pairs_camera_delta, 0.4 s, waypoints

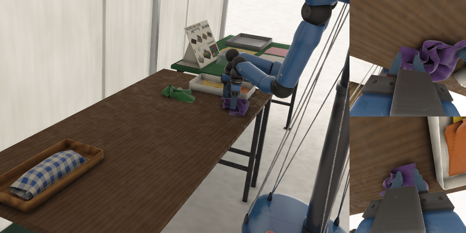R 292 -121 2317, -7 91 40, 57 -29 77, 32. L 305 -60 2177, -8 92 39, 16 -38 91, 33. Base. Camera 1632, 7 -92 -40

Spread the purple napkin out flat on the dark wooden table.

R: position x=-2 y=+28 z=+12 rotation rx=-0.4 ry=-0.1 rz=+0.2 | L: position x=+0 y=+29 z=+12 rotation rx=+0.3 ry=+0.2 rz=-0.3 grip=-3 | base forward=+0 left=+0 turn_left=+0.0
